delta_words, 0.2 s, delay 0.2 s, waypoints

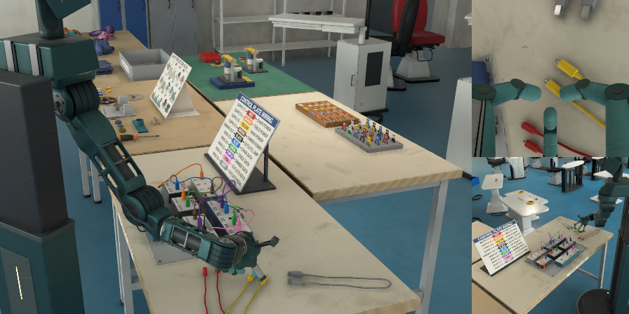R 42 890 1350, 22 85 49, -34 53 -78, 28, tips 0 -22 137, 19 11 137, -19 11 136. Base. Camera 1744, 0 37 93, 100 0 0

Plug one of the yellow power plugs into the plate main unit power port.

R down 10 tipaway 0 open 1t500500500i500500500m500500500 B500500501
